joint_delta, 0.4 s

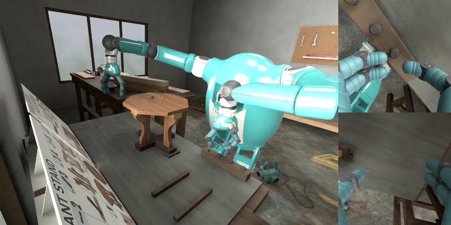R joints 100 86 -73 82 102 -94 87, 517 -430 1018, 0 1 -100, 38 -93 -1, 87, tips 0 -53 145, 12 52 146, -12 52 147. L joints 95 58 -77 134 -94 84 59, 330 111 885, 0 1 -100, 78 -62 0, 19, tips 0 19 130, 12 -17 130, -12 -17 131. Torso joints 443. Base. Camera 872 388 1248, -63 -69 -36, -75 66 5

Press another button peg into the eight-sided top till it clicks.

R500500500500500500500501t500500500i500500500m500500500 L486494491495478495500499t500500500i500501500m500500500
